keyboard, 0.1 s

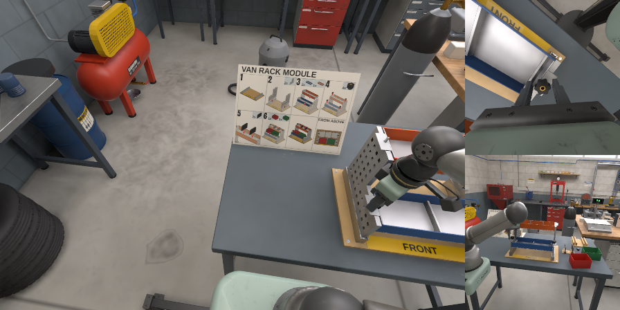R 382 544 276, 0 100 0, -85 0 -52, 40. Base. Camera 682, 0 78 62, 100 0 0

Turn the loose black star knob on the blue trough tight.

> d1 q12
